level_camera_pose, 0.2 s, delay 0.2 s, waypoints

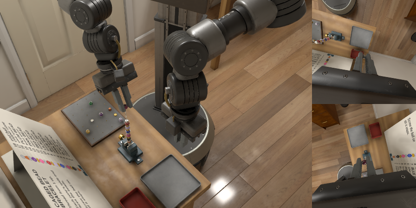R -91 784 628, 25 91 -32, -79 0 -61, 15. L 63 768 499, -1 100 0, 67 1 -74, 11. Base. Camera 1045, 0 78 63, 100 0 0
R477696407525591468421500439015 L516692375499600500567501426011 B500500500

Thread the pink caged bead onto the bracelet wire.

R477697407525591468421500439009 L516692375500600500566500425000 B501500500
